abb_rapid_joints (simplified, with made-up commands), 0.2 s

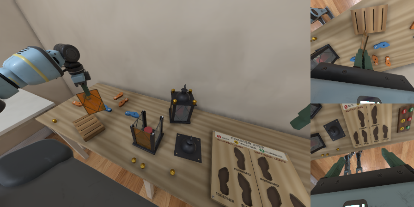R joints -3 141 39 105 134 -81 40, 438 -268 405, 0 0 -100, 0 -100 0, 110. L joints 116 75 -84 80 91 -100 -34, 469 568 258, -1 -3 -100, 63 78 -3, 3. Torso joints 442. Base. Head 23 40. Camera 172 33 592, 70 30 -65, 39 -92 0
T_ROB_R: MoveAbsJ [-2.9,140.7,39.1,105.0,133.8,-81.3,40.1], v10, fine, tool0;
T_ROB_R: g_MoveTo 110.0;
T_ROB_L: MoveAbsJ [116.0,75.2,-83.9,79.5,90.8,-99.8,-34.2], v10, fine, tool0;
T_ROB_L: g_MoveTo 3.4;
Set_torso [442.2];
Set_base [0.0,0.0,0.0];
Set_head [22.9,40.4];

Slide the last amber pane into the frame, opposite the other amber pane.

T_ROB_R: MoveAbsJ [-2.8,140.6,39.1,105.0,133.7,-81.3,40.1], v10, fine, tool0;
T_ROB_L: MoveAbsJ [116.8,71.8,-81.1,84.5,93.1,-102.6,-34.4], v400, fine, tool0;
T_ROB_L: g_MoveTo 0.5;
